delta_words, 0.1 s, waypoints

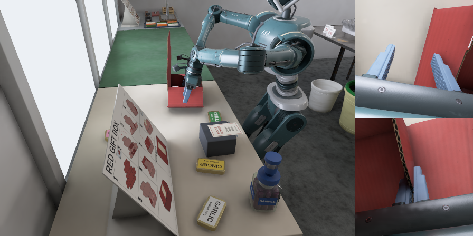R 25 650 1368, -39 92 0, 1 0 100, 3. L 26 560 1029, -28 96 -3, 1 4 100, 60. Base. Camera 678, -1 55 84, 100 2 0

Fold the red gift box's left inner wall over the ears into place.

R left 1 down 19 away 2 ccw 1 close 2 L up 13 away 61 tipaway 0 open 1 B500500500
